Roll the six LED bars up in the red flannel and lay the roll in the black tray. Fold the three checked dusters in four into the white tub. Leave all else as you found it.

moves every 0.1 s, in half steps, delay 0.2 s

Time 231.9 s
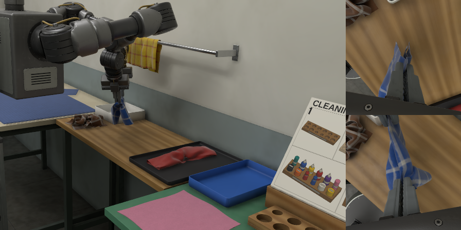C516 R440607678505590543600492506003e487515627 L439607704509600497599492506003e378520726

B500500541
R503500497 B500500523
L503500497
L505500497
R503500497502500501500
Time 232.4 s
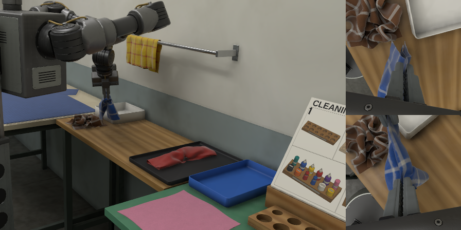C516 R429607688500590543598492518003e482515643 L425607714509600498598491519003e362521728

hold
hold
hold
hold
hold
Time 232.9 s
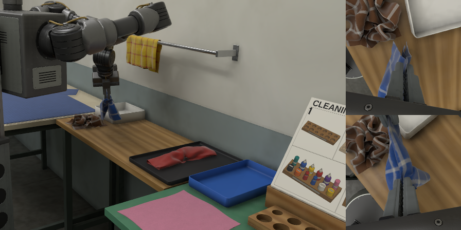C516 R430607688499590544598492518003e482515643 L425607713509600498598492519003e362521728

R500496513501496498500 L495496509501496498500
R498494527502492494500 L488494523502492494500
R496490545504486489500 L480490542502486488500
R494490557505482485500 L477490551501482485500
R498488565505480485500 L477488558501480484500
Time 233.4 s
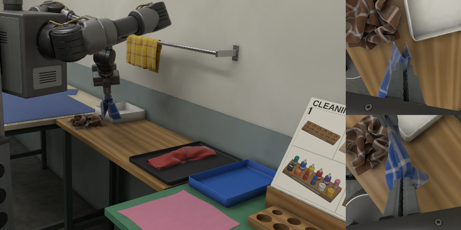C516 R430606692500589545597488523003e481515644 L424606717512599499597488523003e358520731

R500490565505480485500 L481490559503480484500
R505492563505480485500 L487492559503480484500
R507494561505480485500 L490494556503480484500
R507494561505480485500 L493494554504482482500
R509496562505480485500 L493496554504482482500
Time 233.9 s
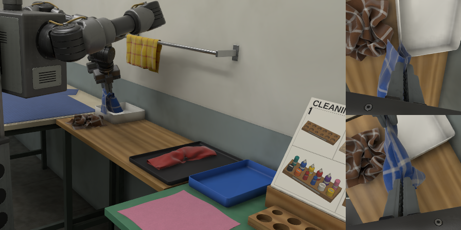C516 R430604707504587549589475538003e476515649 L420604731525597504589475538003e344522738

R511498558505482485500e483500513 L495498553503482484500
R515498557506484487500e486502512 L500498552504484487500
R519498559506486489500e486504512 L506500552506486489500
R521502559506488489500 L508502553506488489500
R523504560506490489500 L510506554506488489500
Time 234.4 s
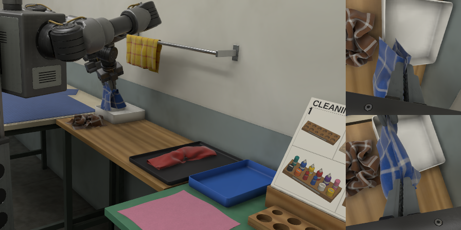C516 R433604722506585553579464549003e472516652 L419604744535593511579464549003e335525741

R523506560508490490500 L514506555506490489500
R523508558507490492500 L518506554506490489500
R529508554505490491500 L521506551505490491500e504510499
R526506542504492493500 L519506540504492493500e509508499
R518504529504494495500 L514506528504494495500e509508499
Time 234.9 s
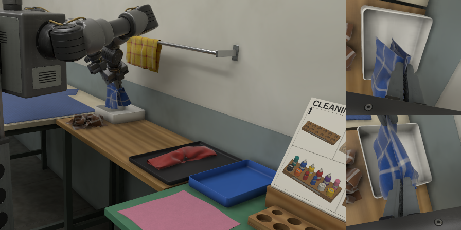C516 R439605736508582557572456554003e469520655 L423605757542589518572455554003e334529742

R508504515 Le500506500
L503500505
hold
L500498500
hold
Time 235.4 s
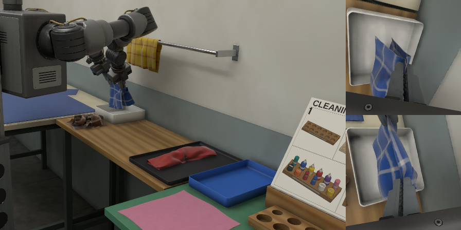C516 R441606740508581559569453555003e468521656 L425606760543588521569453555003e335530742

hold
hold
hold
hold
hold
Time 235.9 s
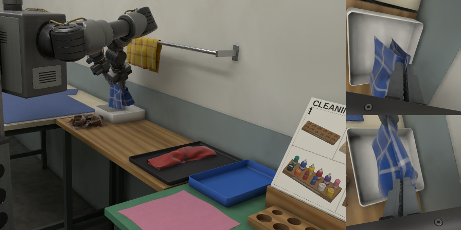C516 R441606740508581559569453555003e468521656 L425606760543588521569453555003e335530742

hold
R510504508501500496500 L510504508501500496500
R522508518504500495500 L520508517504500495500
R533514528504500493500 L532514529504500493500
R541518534507500492500 L539520536507500492500
R543522535508500490500 L541524534508498490500
R540524532508500488500 L538524531510498489500
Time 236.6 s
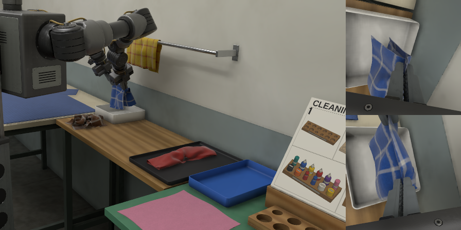C516 R445608744511579560568450554003e468524656 L429608764546586522568450554003e339533741

R533524528508500490500 L533524528510500489500
R529524522508500490500 L528524524508500490500
R524528518506500494500 L525526521505500491500
R522528516506500496500 L522528518504500495500
R519530513503500497500 L517530514503500497500
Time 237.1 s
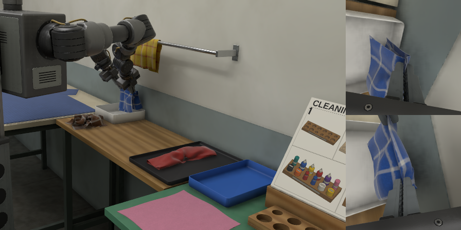C516 R454614751517574565563441551003e466531658 L437614771552580528563441551003e343540739

R512528508503500497500 L510528508503500497500
R500528500500500500500 L500526500501500498500
R490526491497500501500 L490526492499500502500
R482526486497500503500 L482526486496500505500e497502501
R477526480496500505500 L476526482496500505500
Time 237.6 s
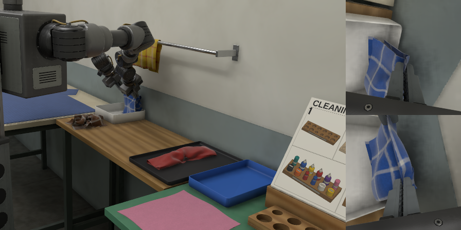C516 R456621753518573566562439550003e466536659 L440621773554579529562439550003e345545738

R477528480496502505500 L476526482496500505500
R480524483496502505500 L478526482496500505500
R480526485496500505500 L478526484496500505500
R480526485496500505500 L480526485496498505500
R478526482494500504500 L480526483496500505500
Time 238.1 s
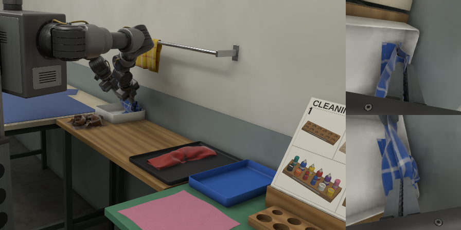C516 R451628749515575564565444551003e466540659 L435628769550582526565444551003e343547739

R481526481494500504500 L480524483496500505500
R480524483496500505500 L478524484496500505500
R478526482496500505500 L478526482494500504500
R478526482496500507500 L478528482494500506500
R478528482494500506500 L480526483494500506500
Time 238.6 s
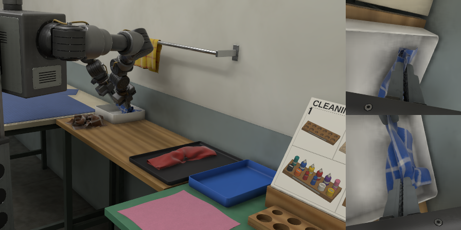C516 R447633745512578561567448553003e465543659 L430633765547585524567448553003e341549739

R480526483494500506500 L480526485496500507500
R478526482494500506500 L478526484496500507500
R478526482496500507500 L478526484495500509500
R480524485496500507500 L480524483493500508500
R485520487496500507500 L484520484494500506500
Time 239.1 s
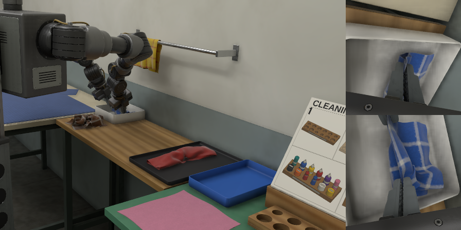C516 R441640741508581558570454555003e465547658 L425640761543588520569454555003e340552739

R487516489496500505500 L485516489
R490512491497500503500 L490510492497500503500
R492508493 L493506496
hold
hold
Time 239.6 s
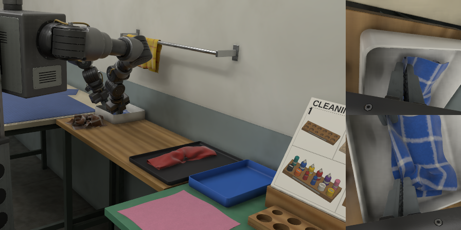C516 R438644738505583555571458556003e465549658 L422644759539591517571459557003e340553739

L500500500
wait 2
R500500500497500501505 L500498500499500502510
R500498500497500503512 L500496500499500504512
R500496500494500506500 L500494500498500506500
R498494499491500508500 L496494499495500509500
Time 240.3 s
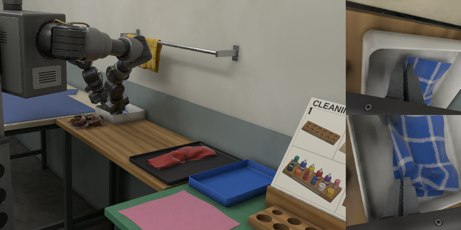C516 R438644738504583555572459557003e464549658 L422644758538591516572460557003e340553739

R495492496488500511500 L493494496492500512500
R488494492486500510500 L490494492489500513500
R487492489486502510500 L489492488489500513500
R485488489489502509504 L487488489490500511503
R489480490492502506500 L489478490
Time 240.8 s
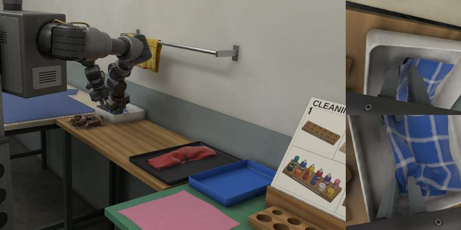C516 R436643737498588547574470560015e464548659 L420643758531595511575469559015e345550738

R490470492494500504506e501470503 L490470491496500505505
R493462496 L492462493e492470506
R495456496499500502504 L495458496499500502504e496464505
R497452497500500500500 L497454497500500500500
R498452499503500499504 L499452497501500498504
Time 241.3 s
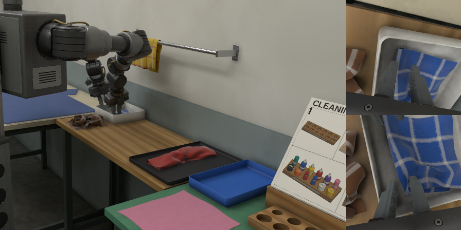C516 R434637735495590543576476560025e465541659 L418636756526596507576475560025e344544739

R500448500503500497500 L500448500503500497500
R500446500503500497500 L500444500503500497500
R500452500501500496500 L500452500
R500468500 L500466500501500498500
R500482500 L500484500
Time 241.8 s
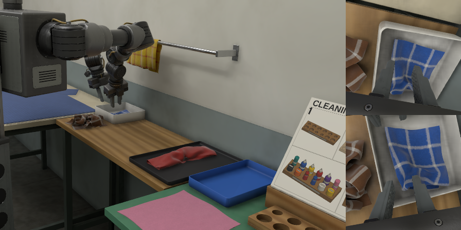C516 R434624735496589545576474560029e466532658 L418624755527596509575473560028e341537740

L500494500
hold
hold
R500488487501500496503 L497486491503500499503
R500474473500502494504 L491472482505500497504
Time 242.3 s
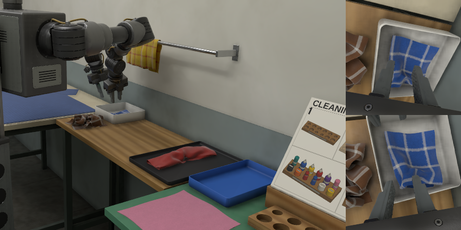C516 R434621735497590544575473560029e466531658 L417621755528596509575472560028e340536740

R500452454499502489500 L486452472508498496500
R500440441499504485506 L484440465510498495506
R504430436499504483500 L483432461513498494500
R508430435499506483508 L487430462513498494509e479450501
R512428439499506483500 L491428463512498495500
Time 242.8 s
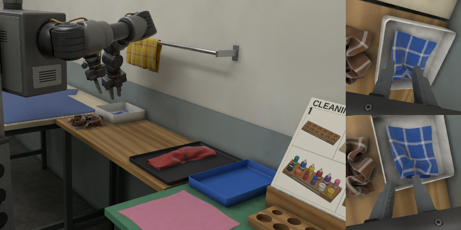C516 R434612726505589545574467559029e468520655 L415612750531594515574467559028e334529742

R515428442497504482503 L496428467510498495500
R519424447497504482500 L500424468510498495500
R523422449497504482500 L502424473513498494503
R526420452499506483500e484418472 L509420473513498494500
R532418454499506483503e485420468 L514420477511498493500e507440484
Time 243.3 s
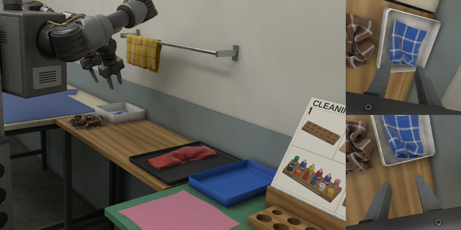C516 R437595712519588544571457556038e468503650 L413594742535590525571457556041e332517741

R538412454499506483500e480408458 L520412477509500490500e508420475
R543404453502506482500e477402446 L522404478510500489500e505416470
R545398452502508482500e481404437 L526398477510500489500e505424470
R547396452502508482500e482410431 L528396478508500488503e507436471
R550398457501506484500e486420428 L532398479508500488500e508438469
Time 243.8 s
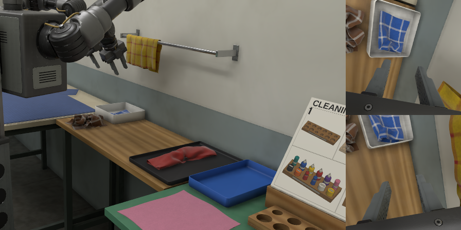C516 R446574701533584543566447553041e464481639 L417573737542585533566447552040e334500735

R550402462501506484504e480422424 L531402481508500488505e505426459
R548406467503506484500e481434431 L532408485510500489500e505430458
R545412471504506482500e472440436 L532412487510500489500e506442462
R538426479503506484500e476456452 L530426493509500490500
R535440488502506486500e483470463 L528440499508500490500
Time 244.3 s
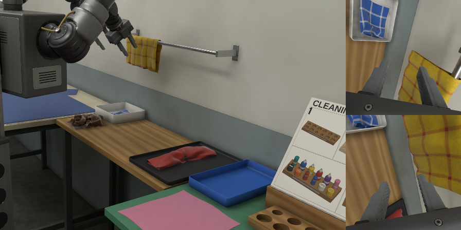C516 R457550692546577543561437548045e460464622 L425550732550577539561437548045e335485727

R538452500501504490500e499484472 L531452508504500493500
R544458508502502492500 L537460514504500495500
R549464516 L546466519503500497500
R550472521503500497500 L548470522503500497500
R539482521 L539480521503500497500
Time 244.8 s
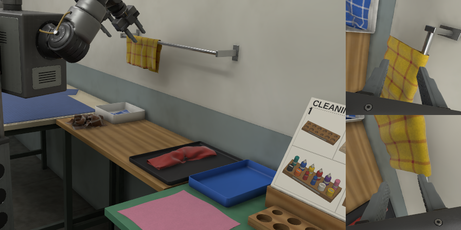C516 R466537690554572543556430545045e459460615 L432537733554572543557431545045e339481722

R526490517 L525488519
R511494510501500498500 L511496510
hold
hold
hold
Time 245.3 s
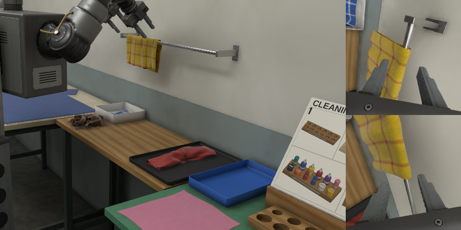C516 R474533694555571544555429544045e462461615 L440533737555571544556430544045e343481721

L500500500
hold
hold
hold
hold
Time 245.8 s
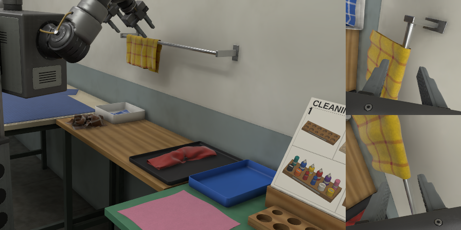C516 R474533694555571544555429544045e462461615 L440533737555571544556429544045e343481721

hold
R503504503 L505504504
R508510507 L508510507
R515516513 L515518511
R520520517 L520524515
R522522518 L524526518
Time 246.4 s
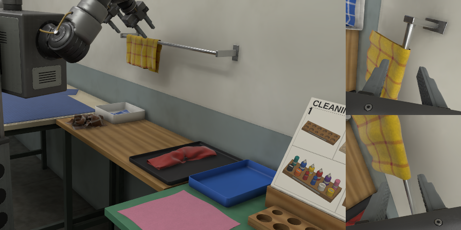C516 R475534695555571544555429544045e463462616 L441534738555571544556429544045e344483721

R522524518 L524528518
R522524518 L522526518501500498500
R522526518 L520526515
R520526517 L520526517
R520526517 L520526515
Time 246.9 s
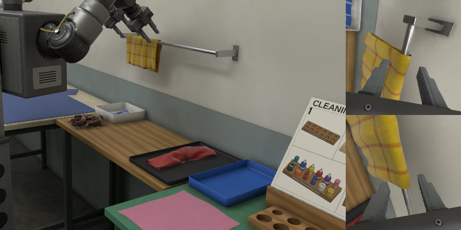C516 R480540700555571544555429544045e466467620 L446541742556570544555429544045e348488723

R517520512 L517522512
R512516508 L512514508
hold
hold
hold
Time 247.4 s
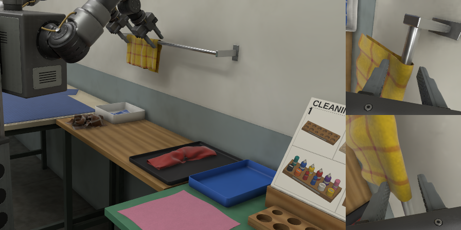C516 R484545702555571544555429544045e469470622 L450546745556570544555429544045e351491723

hold
hold
hold
R502500501 L502500501
R503496503 L502498501
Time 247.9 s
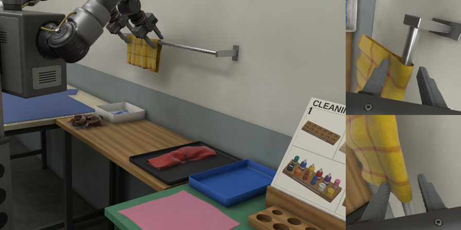C516 R484545702555571544555429544045e469470622 L450546745556570544555429544045e351491723

R503494503 L501498503
R505494504 L501496503
R503494503
R505494504 L502498501
R503494503 L502498501
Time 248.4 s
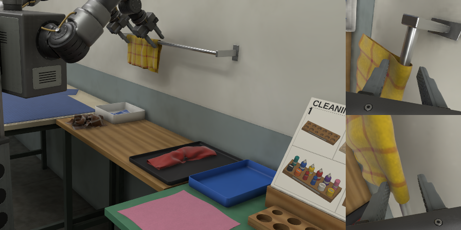C516 R485544703555570544555429544045e469470622 L450545745556570544555429544045e351491723

R505494504
R505494504 L501496503
R505494504
R503494503500500500500
L502500501497500501500
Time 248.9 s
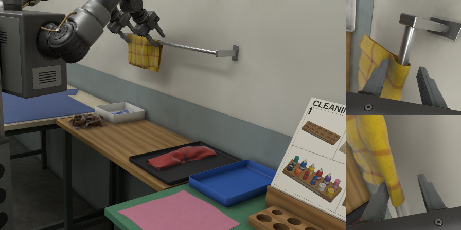C516 R486543704555571544555429544046e469470622 L451545746556570544555429544045e352491723

hold
hold
hold
hold
hold
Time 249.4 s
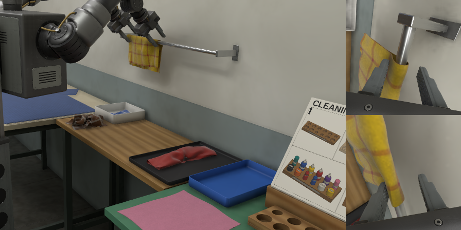C516 R486543704555571544556430544047e469470622 L451545746555571543556430544045e352491723

hold
hold
hold
hold
hold
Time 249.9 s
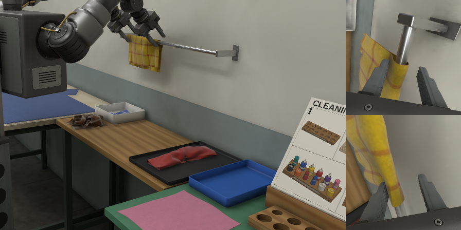C516 R486543704555571544556430544047e469470622 L451545746555571543556430544045e352491723

hold
hold
R504494501 L502498501
R504496501 L501494503503500499500
L503494503
L503496503
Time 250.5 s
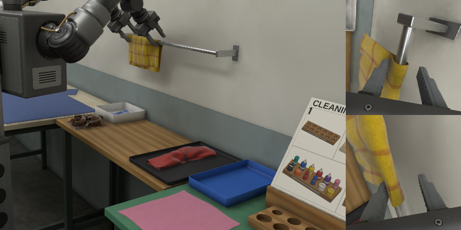C516 R486543704555571544556430544047e469470622 L451544746555571544555429544045e352491723

R504498501 L505500504
R506500502 L505502504
R507500504 L505504504
R509502505 L505504504
R509504505 L505506504
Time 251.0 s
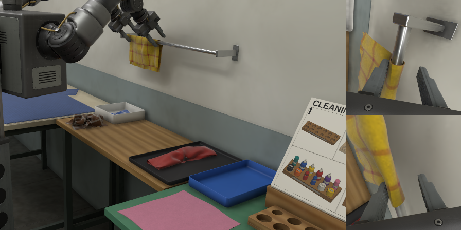C516 R486543704555571544556430544047e469471622 L452544747556570544555429544045e353491723

R510504508 L505508504
hold
R505500504
L502500501
hold
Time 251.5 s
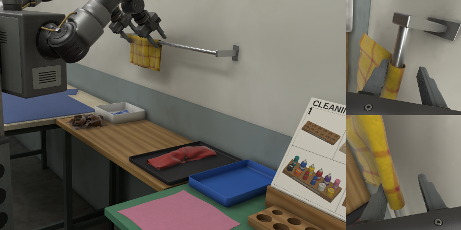C516 R487545705555571544556430544046e470472623 L453545747556570544555429544045e353492723

hold
hold
hold
R504496501
L500500500
hold
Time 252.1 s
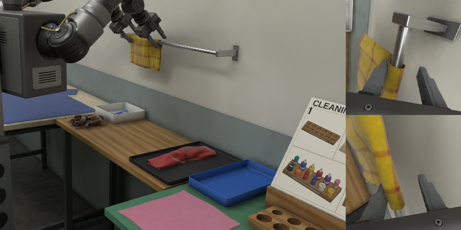C516 R487545705555571544556430544046e470472623 L453545747556570544555429544045e353492723

hold
R506498502503502499500 L502502501
R505500504503502497495 L503504503499500502496
R505502504
R503504503501500498489 L501504503500500500490
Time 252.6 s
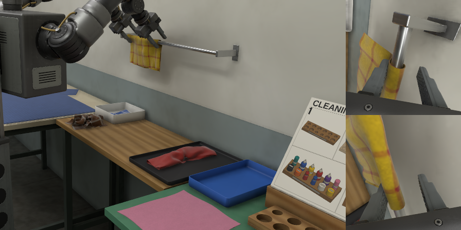C516 R487545705556571544556429543046e470472623 L453545748556570544555429544045e354492723

R502502501 L500506500
R504500501501500498493 L500504500500498500494
R502502501 L499506497
R502502501501500498493 L499504497500500500494
R501502498 L499504497
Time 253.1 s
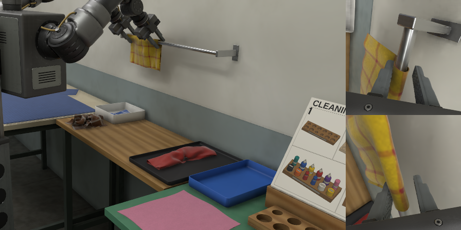C516 R486546704556570544555429544032e470472624 L452547747555571544555430544031e354493723

R500500500503500499493 L498502499501500498495
R501500498 L499504497500500500500
R502498501 L499502497
L499502497500500500497
R502498501 L498502499500500500490
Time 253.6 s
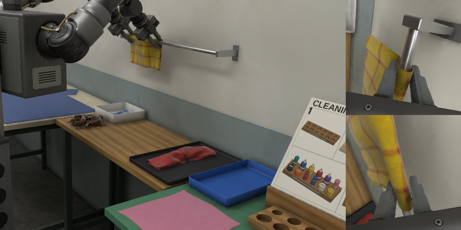C516 R486547704556570544555429543022e470472624 L452548746555571544555429544021e353493723

L500502500
R502498501500500500497 L500502500500500500491
L500502500500500500491
hold
R502498501501500498496 L500502500500500500507
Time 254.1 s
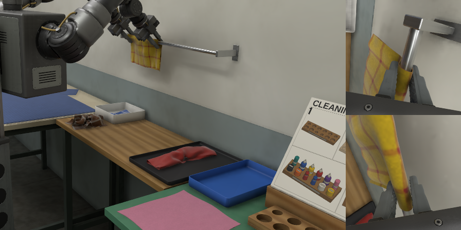C516 R485547704556570544555429543020e470472624 L451548746555571544555429544018e353493724

hold
hold
hold
hold
hold
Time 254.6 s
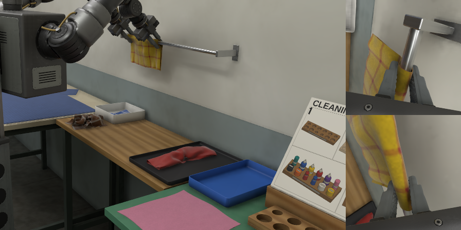C516 R485547704556570544555429543019e470472624 L451548746555570545555429544019e353493724

hold
R499494497 L495500496
R494490494 L492494493
R490486492500500500500 L489492490499502502500
R489484490 L487490489
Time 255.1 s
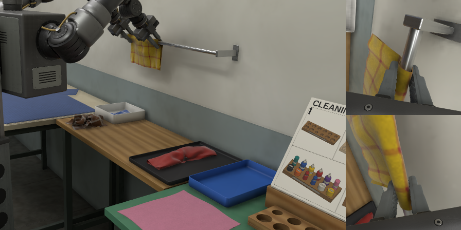C516 R485547703556570544555429543019e469472624 L451547746555570545555429544019e352493724

R487482489 L485488489
R489484490500500500500 L485488489
R490484492 L487490489
R492486493500500500494 L489492490499500502504
R492486493500500500500 L488492492
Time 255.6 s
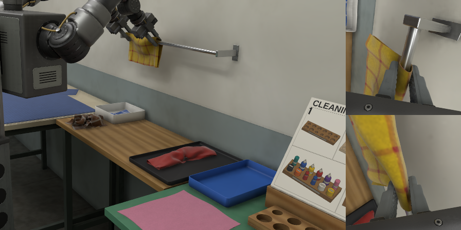C516 R483545702556571544555429544019e468470622 L449545745556570544555429544019e351491724

R492488493500500500491 L488492492497500501490
R493488496 L490494492
R491488495501500498491 L489492490
R490486492 L487490489
R488484492 L487488489
